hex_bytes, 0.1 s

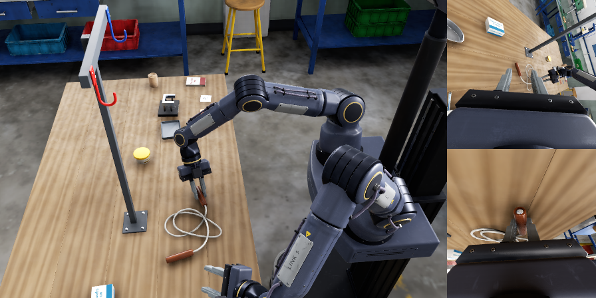R -88 1133 943, 20 86 -47, 92 -1 39, 20. L -39 913 490, -66 50 56, 14 -64 75, 41. Base. Camera 1953, 0 69 72, 100 0 0

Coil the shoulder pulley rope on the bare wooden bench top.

8047D68047887FD740FEE800800800800800800A1A800800800
